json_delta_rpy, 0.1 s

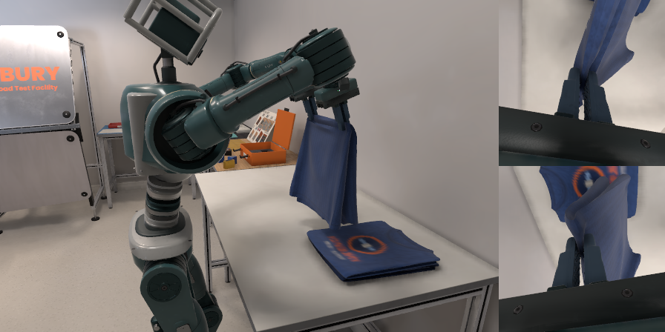R 504 -110 434, 33 0 -94, -94 1 -33, 7. L 512 95 436, 34 0 -94, -94 0 -34, 7. Base. Camera -21 -906 581, 28 92 -28, 96 -29 -1

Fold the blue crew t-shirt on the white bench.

{"right": {"grip": 0.04}, "left": {"grip": 0.05}, "base": {"forward": 0.5, "left": -4.1, "turn_left": 0.0}}
